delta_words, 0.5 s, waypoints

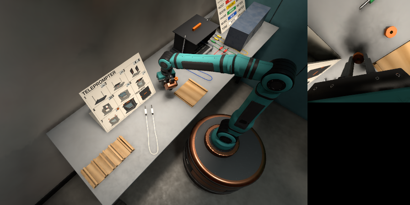R 79 1008 791, 0 100 0, 94 0 35, 29. Base. Camera 1058, 0 84 54, 100 0 0

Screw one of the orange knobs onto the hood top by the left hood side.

R right 67 up 107 away 146 cw 2 close 9 B500500500
